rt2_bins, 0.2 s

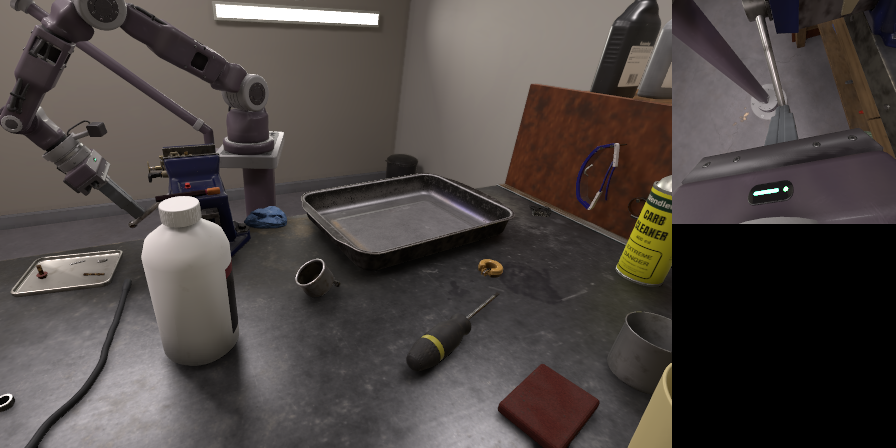R 300 -223 890, -20 52 -83, 94 35 0, 0. Camera 1059 171 1256, -89 6 -46, 5 100 3

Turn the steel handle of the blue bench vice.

0 126 134 113 140 133 128 255
